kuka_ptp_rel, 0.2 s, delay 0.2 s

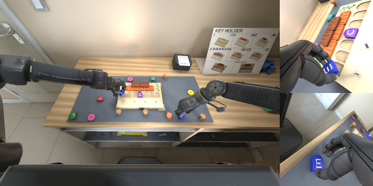R joints 90 71 -117 115 117 -50 -77, 366 -229 47, 0 -1 -100, -21 98 -1, 36, tips 12 15 105, 20 64 106, 6 63 105, -8 34 55, -18 33 50. L joints 102 42 -127 116 47 -39 66, 491 111 69, -2 3 -100, -85 53 3, 25, tips 13 -20 104, 20 -57 105, 5 -57 105, -8 -35 48, -18 -34 44. Torso joints 723. Base. Head 0 54. Camera 126 0 564, 59 0 -81, 0 -100 0

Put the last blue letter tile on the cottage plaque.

R: PTP_REL {A1 0.08, A2 -1.35, A3 0.08, A4 -0.69, A5 -0.04, A6 -2.21, A7 -2.52}
R: GRIP(36.9)
R: SET_little({little_x -0.4, little_y -1.1, little_z -0.3})
L: PTP_REL {A1 -3.59, A2 0.91, A3 5.02, A4 -2.90, A5 15.83, A6 -2.18, A7 -23.16}
L: GRIP(10.1)
